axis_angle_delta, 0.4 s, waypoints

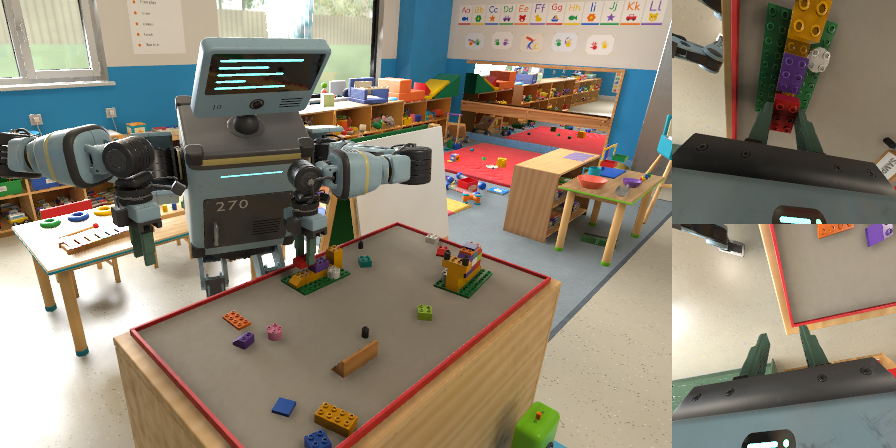R 449 -289 168, 1 0 -100, 92 39 0, 42. L 405 76 81, 1 0 -100, 93 38 0, 30. Base. Camera 1383 -243 598, -85 35 -38, 37 93 2

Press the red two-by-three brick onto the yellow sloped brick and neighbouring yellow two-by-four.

right position: 0.0 0.0 0.0
left position: -0.1 0.1 -1.8; gripper: 0.0
base: 0.0 0.0 0.0
